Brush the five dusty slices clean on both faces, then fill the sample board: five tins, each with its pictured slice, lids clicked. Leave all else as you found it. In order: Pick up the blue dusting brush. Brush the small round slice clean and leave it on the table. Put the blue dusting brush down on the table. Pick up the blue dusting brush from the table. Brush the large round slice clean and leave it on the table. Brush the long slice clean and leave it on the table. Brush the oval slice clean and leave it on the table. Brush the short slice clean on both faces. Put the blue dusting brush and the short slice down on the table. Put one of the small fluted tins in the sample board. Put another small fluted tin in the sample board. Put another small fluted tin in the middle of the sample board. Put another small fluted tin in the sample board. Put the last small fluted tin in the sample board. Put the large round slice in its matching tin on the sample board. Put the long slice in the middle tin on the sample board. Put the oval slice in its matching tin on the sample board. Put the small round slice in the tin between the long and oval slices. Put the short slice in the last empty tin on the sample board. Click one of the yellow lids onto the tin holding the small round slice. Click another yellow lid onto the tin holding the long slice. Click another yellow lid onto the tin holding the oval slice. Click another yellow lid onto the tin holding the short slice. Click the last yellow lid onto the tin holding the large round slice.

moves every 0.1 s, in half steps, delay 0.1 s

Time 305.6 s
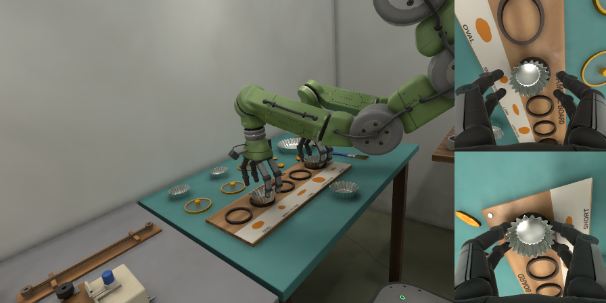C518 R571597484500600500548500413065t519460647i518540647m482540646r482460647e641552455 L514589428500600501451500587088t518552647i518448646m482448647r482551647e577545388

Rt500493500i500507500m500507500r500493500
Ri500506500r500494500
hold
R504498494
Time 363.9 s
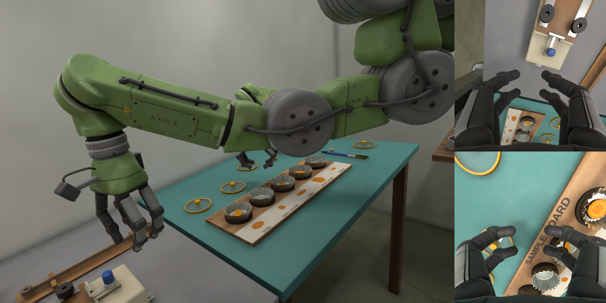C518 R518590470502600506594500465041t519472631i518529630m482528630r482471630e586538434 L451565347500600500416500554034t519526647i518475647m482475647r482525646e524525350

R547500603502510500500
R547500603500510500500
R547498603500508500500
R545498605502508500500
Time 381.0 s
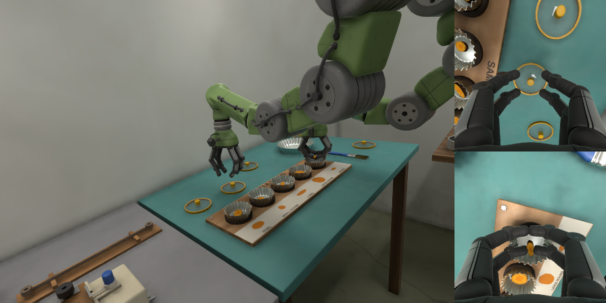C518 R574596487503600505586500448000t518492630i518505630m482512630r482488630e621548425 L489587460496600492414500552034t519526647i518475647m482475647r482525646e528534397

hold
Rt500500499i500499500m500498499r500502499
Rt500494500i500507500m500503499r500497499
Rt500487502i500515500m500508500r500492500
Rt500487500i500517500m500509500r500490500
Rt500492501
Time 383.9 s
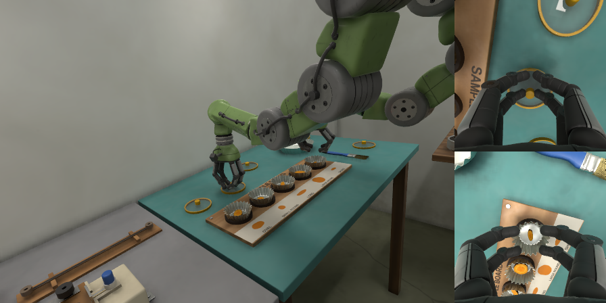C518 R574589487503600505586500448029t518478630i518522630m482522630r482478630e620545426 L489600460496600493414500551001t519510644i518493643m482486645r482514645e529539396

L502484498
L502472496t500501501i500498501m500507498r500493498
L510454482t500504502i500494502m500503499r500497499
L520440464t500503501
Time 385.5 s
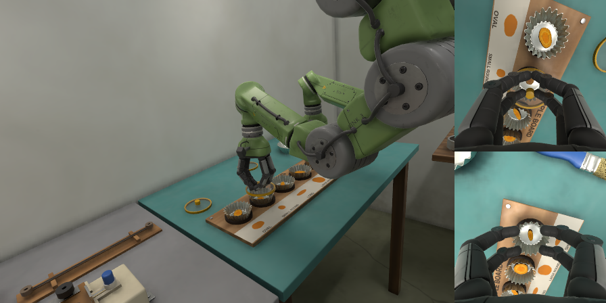C518 R574590487503600505586500448029t518478630i518522630m482522630r482478630e620545426 L510588426495600493414500551000t519508644i518495643m482486646r482514646e547545363

Lt500504501i500494502m500503499r500497499
Lt500504501
Lt500499500i500501500m500508497r500492497
Lt500495498i500507497m500512495r500488495
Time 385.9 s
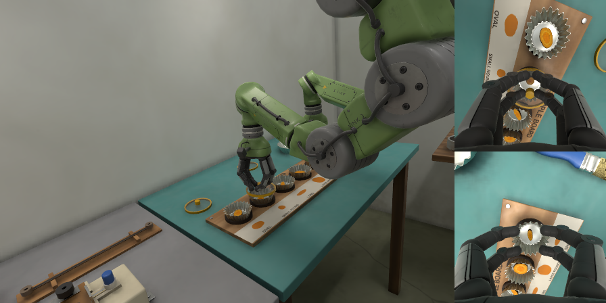C518 R574589487503600505586500448029t518478630i518522630m482522630r482478630e620545426 L511588425495600493414500551004t519511645i518491644m482485646r482515646e548545363

hold
Li500504498r500489496
L500502496t500501501i500499501m500507498r500493498
L498510494t500504502i500494503m500503500r500497500
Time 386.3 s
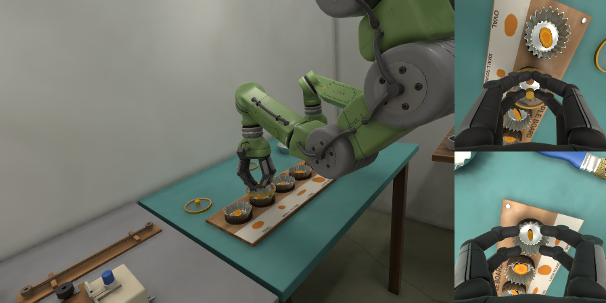C518 R574589487503600505586500448029t518478630i518522630m482522630r482478630e620545426 L511588425495600493414500551000t519508644i518495643m482486645r482514645e547545363

L496516494i500495502m500503499r500497499
L498518498t500500499i500500499m500508497r500492497
L500518498t500495498i500507497m500512495r500488495
L502520498t500495498
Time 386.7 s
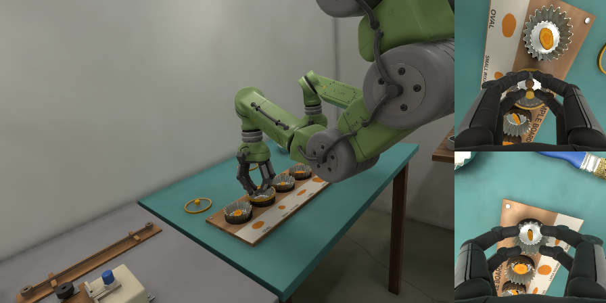C518 R574589487503600505586500448029t518478630i518522630m482522630r482478630e620545426 L510591425496600493414500551003t519510645i518491644m482486646r482514646e548546363

L500522498
L500530496t500501500i500499500m500508498r500493498
L500532496t500504501i500494502m500503500r500498500
hold
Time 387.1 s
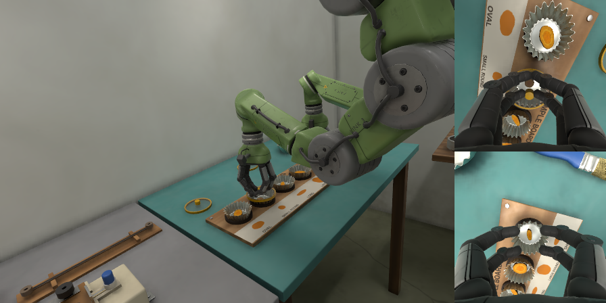C518 R574589487503600506586500448029t518478630i518522630m482522630r482478630e620545426 L510592425496600495414499551000t519509644i518494643m482485644r482513644e548547363

L500516496t500499500i500501500m500508499r500494499
L500494496t500495499i500507498m500513498r500490498
L500482496t500495498i500507497
L500480498
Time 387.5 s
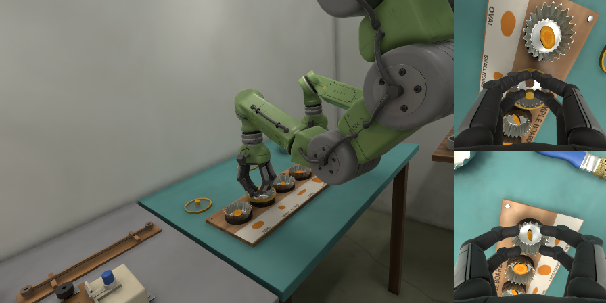C518 R574590487503600505586500448029t518478630i518522630m482522630r482478630e620545426 L510591425496600494414500551000t519508644i518494643m482486645r482514645e548547363

Lt500501500i500499500m500507497r500493497
L504494496t500504502i500494502m500503499r500497499
Li500495502
Lt500499500i500501500m500508497r500492497
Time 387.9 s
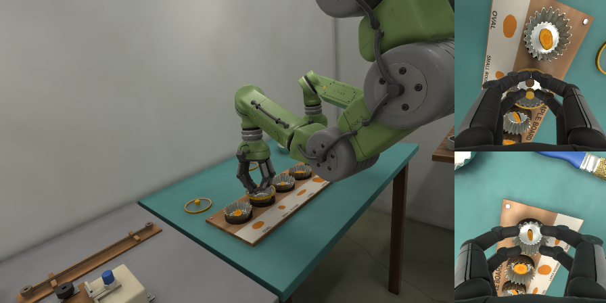C518 R574589487503600505586500448029t518478630i518522630m482522630r482478630e620545426 L510589425495600493414500551002t519510645i518492644m482486646r482515646e548546363

Lt500495497i500507497m500512495r500488495
Lt500495498
Lm500511496
Lt500501501i500499501m500507498r500493498
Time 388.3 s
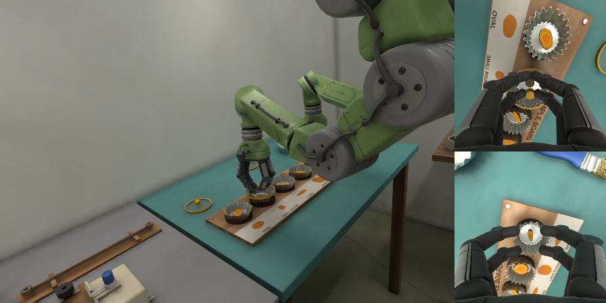C518 R574589487503600505586500448029t518478630i518522630m482522630r482478630e620545426 L510589425496600493414500551000t519508644i518494643m482486645r482514645e548546363

Lt500504501i500495502m500503499r500497499
Lt500504501m500503499
Lt500500499i500501500m500508498r500492498
Lt500495498i500506497m500512495r500488495
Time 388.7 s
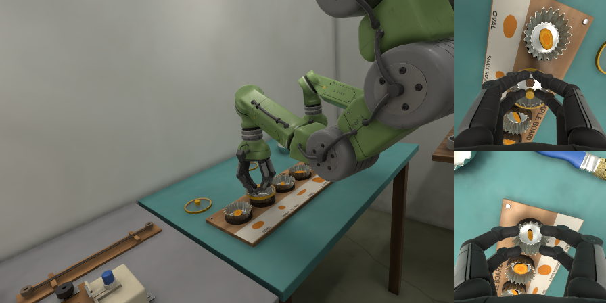C518 R574589487503600505586500448029t518478630i518522630m482522630r482478630e620545426 L510589425495600493414500551004t519511645i518491644m482486646r482515646e548546363

Li500507497
hold
Li500503499m500511496r500489496
Lt500504502i500495502m500503499r500497499
L502502500
L502508500m500503499r500497499
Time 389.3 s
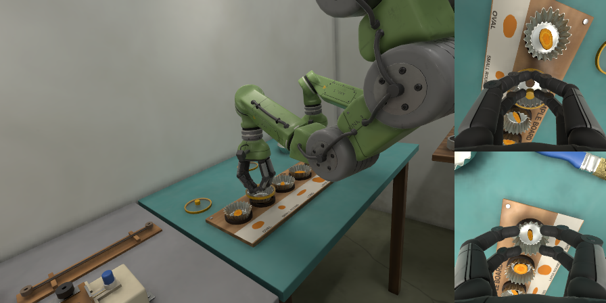C518 R574589487503600505586500448029t518478630i518522630m482522630r482478630e620545426 L510589425495600493414500551000t519508644i518494643m482486646r482514646e548546363

L502510498t500498499i500502499m500508497r500492497
Lt500495498i500507497m500512496r500488496
Lt500495498
hold
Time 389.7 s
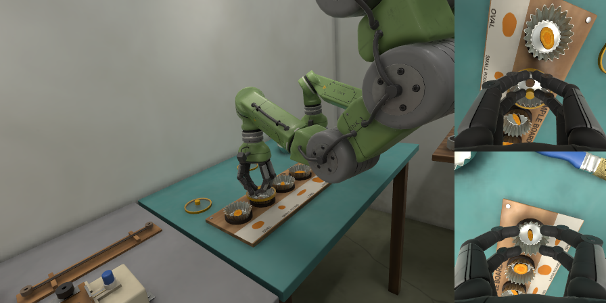C518 R574589487503600505586500448029t518478630i518522630m482522630r482478630e620545426 L510591425496600493414500551000t519509644i518493643m482486646r482514646e548547363

Lt500501500i500499500m500507497r500493497
Lt500504501i500495502m500503499r500497499
Lt500507502i500492503m500500499r500500499
Lt500510502i500488503m500495500r500504500
Lt500510501i500488502m500493500r500507500
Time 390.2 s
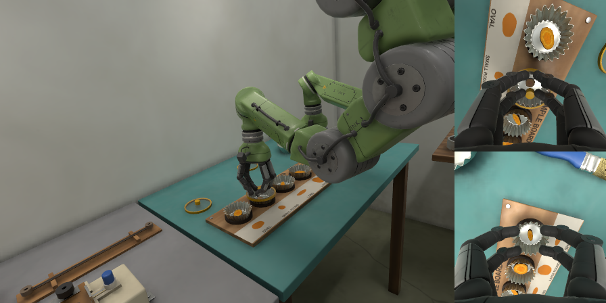C518 R574589487503600505586500448029t518478630i518522630m482522630r482478630e620545426 L510591425495600493414500551008t519513645i518489645m482485646r482515646e548547363

Lt500507501i500491501m500493501r500507501
Lr500504501
hold
Lt500501500
hold
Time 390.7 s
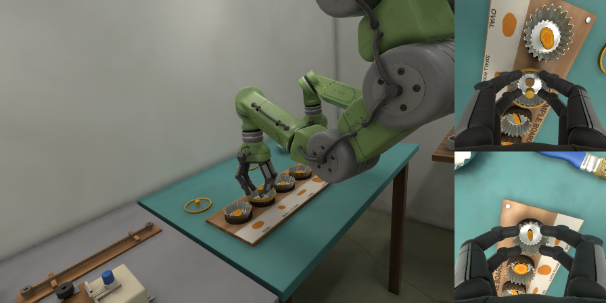C518 R574589487503600505586500448029t518478630i518522630m482522630r482478630e620545426 L510591425495600493414500551028t519522646i518478646m482478647r482522647e548547363

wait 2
Rt500498503i500502503m500503503r500498503
Rt500486512i500514512m500515512r500486512
Rt500470517i500533517m500534517r500467517
Rt500461513i500542513m500543513r500458513
Rt500465505i500536505m500537505r500464505
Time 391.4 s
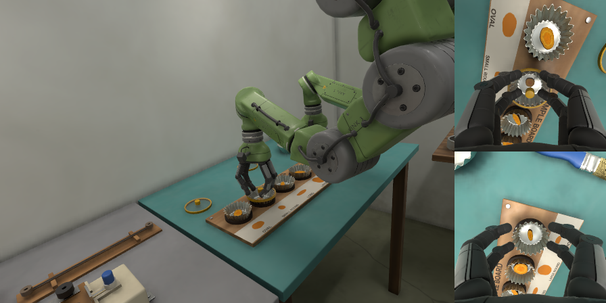C518 R574589487503600505586500448072t518456645i518544645m482544646r482455646e620545426 L510591425495600493414500551028t519522646i518478646m482478647r482522647e548547363

Rt500477499i500522499m500522499r500478499
hold
Rm500502499
Rt501500500i500500499r500500499
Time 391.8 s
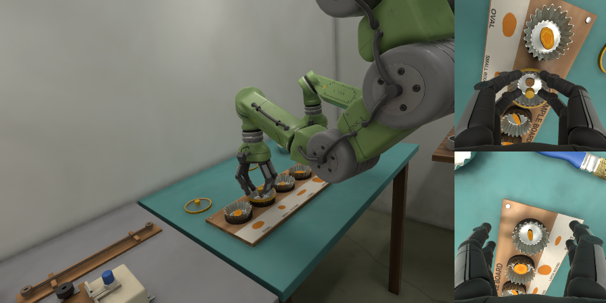C518 R574589487503600505586500448126t518427647i518573647m482574647r482426647e620545426 L510591425495600493414500551028t519522646i518478646m482478647r482522647e548547363

R518488508500504500500t500511500i500494500m500494500r500506500 L500486500
R542474523500508500500t500514500i500488500m500489500r500511500 L500464500
R568474537502514500500i500488500m500489500r500512500 L502462498
R587486547502518498500t500507500i500489500m500490500r500511500
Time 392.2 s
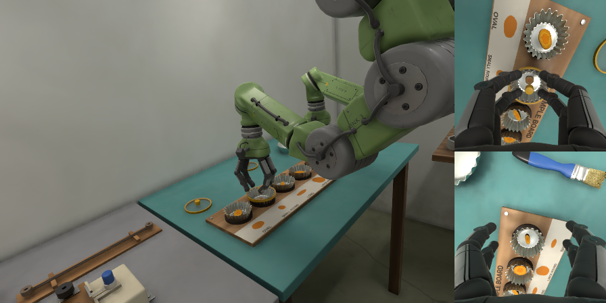C518 R579586490503600505583500445111t518438647i518565647m482565647r482435647e621544426 L510586425495600493414500551028t519522646i518478646m482478647r482522647e547545363

R597498553500522498500t500505500i500489500m500490500r500511500 L502496498
R599502557500522498500t500505500i500488500m500489500r500511500
R599502557502522498500t500505500i500488500m500490500r500511500
R599502555502522498500t500506500i500488500m500490500r500511500
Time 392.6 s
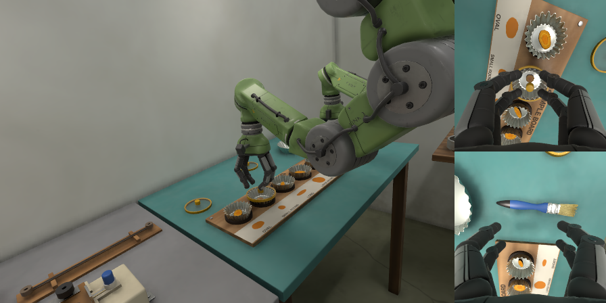C518 R600586502504600505574500433090t518445647i518551647m482553647r482448647e623543428 L510585425496600493414500551028t519522646i518478646m482478647r482522647e547543364

R599502555502522498500t500507500i500488500m500489500r500511500
R599502557502522498500t500508500i500488500m500489500r500511500
R597502557502520498500t500508500i500488500m500489500r500512500
R597500555502522496500t500509500i500488500m500488500r500512500
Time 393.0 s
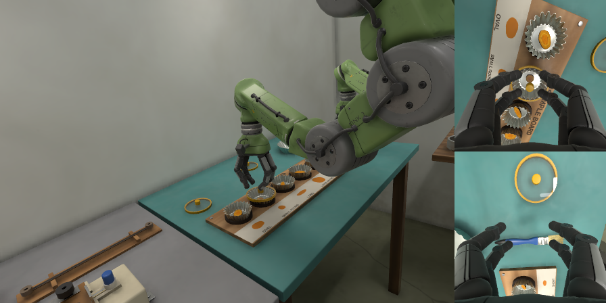C518 R620586514505600505563500422067t518454647i518537647m482541647r482461647e625543435 L510585425496600493414500551028t519522646i518478646m482478647r482522647e547543363

R595500555502522496500t500508500i500490500m500488500r500512500
R589500551502520498500t500511500i500495500m500489500r500506500
R570500539502514498500t500512500i500496500m500494500r500505500
R538498520502508498500t500512500i500498500m500496500
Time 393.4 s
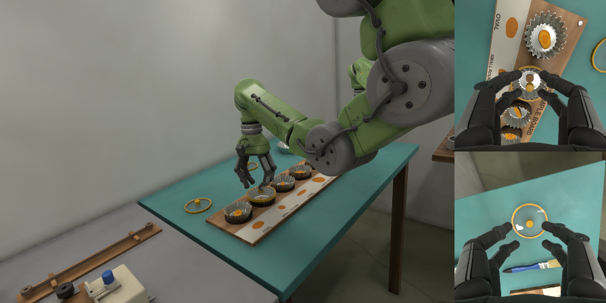C518 R639587525507600504550500414045t518465647i518527647m482527647r482473647e629541446 L510585425495600493414500551028t519522646i518478646m482478647r482522647e547543363

R514498506t500502499i500493498m500493498r500508498
Rt500502500i500499500m500499500r500501500
Rt500502500i500501500
hold
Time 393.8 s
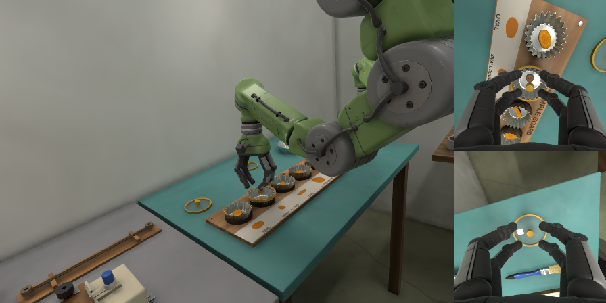C518 R643587527508600504549500413035t518472647i518523646m482523646r482477646e631540449 L510585425495600493414500551028t519522646i518478646m482478647r482522647e547543363

Rm500501500 L500498498
hold
hold
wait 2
R500532498 Lt500503500i500497500m500497500r500503500
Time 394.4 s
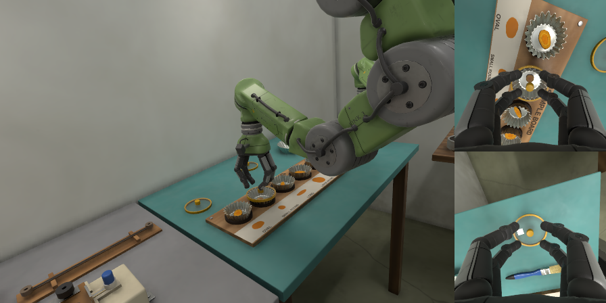C518 R643587527508600504549500413034t518475647i518525646m482525647r482475647e631541449 L510585425495600493414500551028t519522646i518478646m482478647r482522647e547543363

R500564500
R500562500
R500538500
R500518498 Li500499500
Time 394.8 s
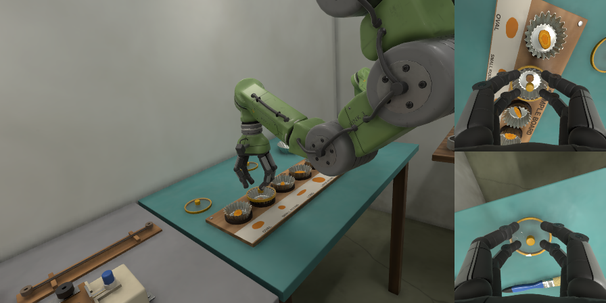C518 R643597527508600504549500413034t518475647i518525646m482525647r482475647e631544448 L510585425495600493414500551033t519525646i518476646m482475647r482525647e547543363

R500506496
hold
R500500496500502500500
hold
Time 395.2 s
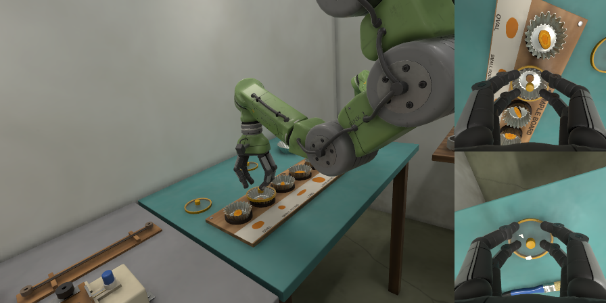C518 R643599527508600505549500413034t518475647i518525646m482525647r482475647e631545448 L510585425495600493414500551034t519525646i518475646m482475647r482525647e547543363

hold
Rt500503500i500498500m500497500r500503500e500502500 L460494482502500498500e494484496
R500500498t500508500i500492500m500491500r500509500 L420488465504500498500
Rt500512500i500488500m500488500r500512500 L402486459508500496500
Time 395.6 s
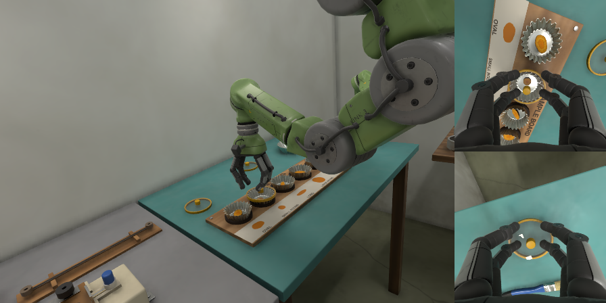C518 R643599527508600504548500412032t518477647i518524646m482524647r482476647e631545448 L505584423496600494414500551034t519525646i518475646m482475647r482525647e547542363

R500498498t500511500i500488500m500489500r500512500 L402486459508500496500
Rt500502499i500497499m500496498r500504498 L400486459506500496500
Rt500501498i500496497m500494496r500506496 L408486461506500498500
Rt500503497i500493496m500489495r500510495 L442490473
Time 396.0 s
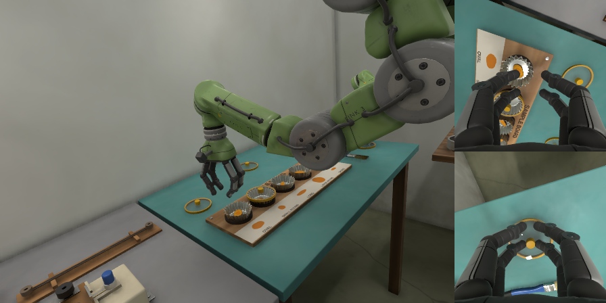C518 R643599527508600504548500412011t518486646i518514646m482515647r482485647e631545448 L485582415500600499414501551034t519525646i518475646m482475647r482525647e540539365

Rr500510496
Rt500506498i500493498m500488496r500512496
R500496498
R500486498
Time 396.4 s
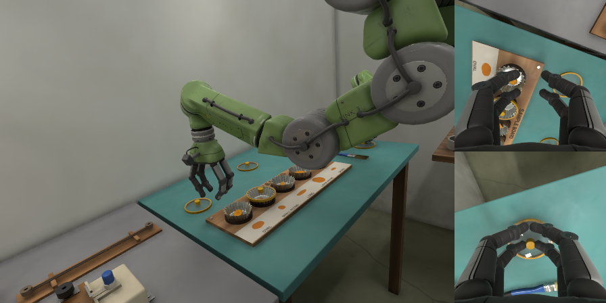C518 R643599527508600504548500412000t518491643i518506643m482514646r482486645e631545448 L480581413500600500414500551034t519525646i518475646m482475647r482525647e537539365

R498472498t500501500
R494446496
R484428488
R458440471498500502500
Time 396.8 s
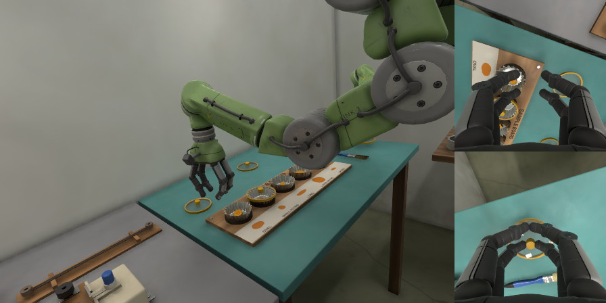C518 R642591527508600505548500412000t518492644i518506643m482514646r482486646e630543448 L480581413500600500414500551034t519525646i518475646m482475647r482525647e537539365

R431468455498500504500
R411486443498500504500
R403494439496500504500
R401496439496500504500
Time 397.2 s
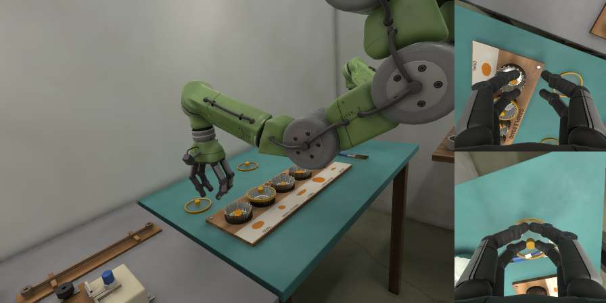C518 R627585518506600504548501412000t518492644i518506643m482514646r482486646e627542442 L480581413500600500414500551034t519525646i518475646m482475647r482525647e537539365

R401498439496500506500
R401498439
R401496439496500506500
R403496439
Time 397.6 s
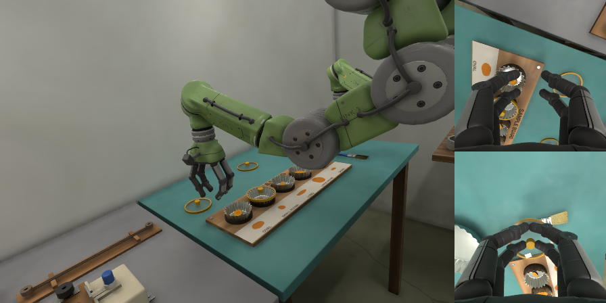C518 R606584505504600502548500412000t518492644i518506643m482514646r482486646e624543433 L480581413500600500414500551034t519525646i518475646m482475647r482525647e537539365

R405498437498500506500
R407498433
R407498431498500504500
R409496429498500502500
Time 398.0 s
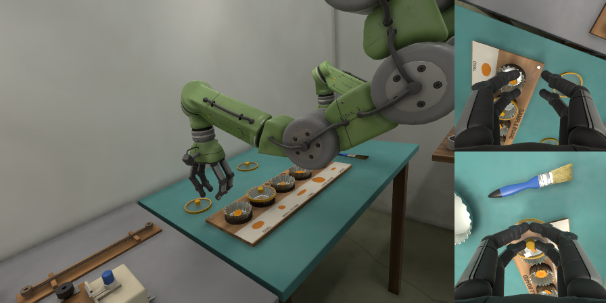C518 R586584492501600502548501412000t518492644i518506643m482514646r482486646e622544428 L480581413500600500414500551034t519525646i518475646m482475647r482525647e537539365

R411496427500500498500
R413498423
R413498421500500498500
R415496421500500498500
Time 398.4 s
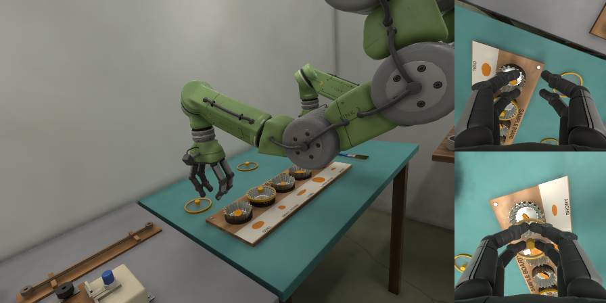C518 R567583477503600502548500412000t518492644i518506643m482514646r482486646e619545426 L480581413500600500414500551034t519525646i518475646m482475647r482525647e537539365

R415496421500500498500
R417496421502500498500
R417496421502500498500
R417496421500500498500
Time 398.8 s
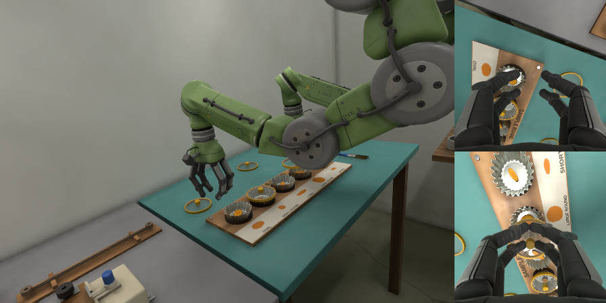C518 R550582461506600504548501412000t518492644i518506643m482514646r482486646e612544425 L480581413500600500414500551034t519525646i518475646m482475647r482525647e537539365

R425500427500500498500
R451514453500500498500
R480530480
R498528496
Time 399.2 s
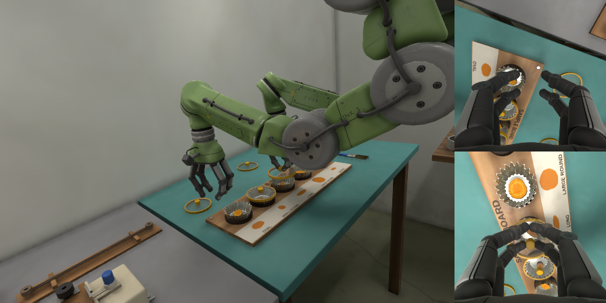C518 R536585449509600505548500412000t518492644i518506643m482514646r482486646e602544424 L479581412500600500414500551034t519525646i518475646m482475647r482525647e537539365

R504514500
hold
hold
hold
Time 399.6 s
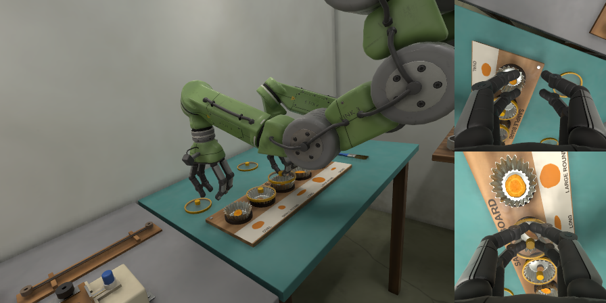C518 R536587448508600504548500412000t518492644i518506643m482514646r482486646e602546424 L480581413500600500414500551034t519525646i518475646m482475647r482525647e537539365

hold
hold
hold
R504500502
L502498500
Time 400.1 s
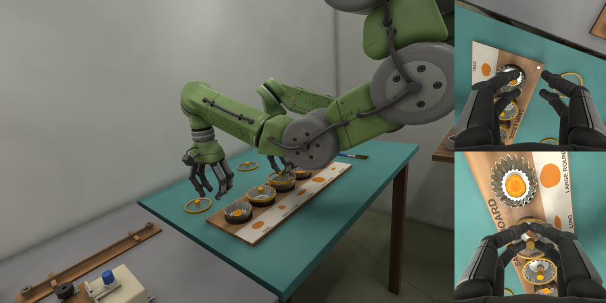C518 R536588449508600504548500412000t518492644i518506643m482514646r482486646e603546424 L480581413500600500414500551034t519525646i518475646m482475647r482525647e537539365

hold
hold
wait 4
R504506500
R508512500
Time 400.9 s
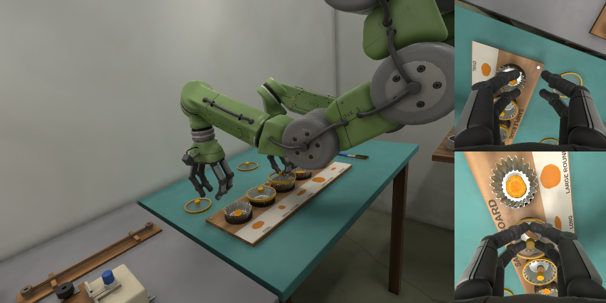C518 R537588449508600504548500412000t518492644i518506643m482514646r482486646e603546424 L480581413500600500414500551034t519525646i518475646m482475647r482525647e537539365

R506516500
R504518500
R502518500
R502520498 L502500500
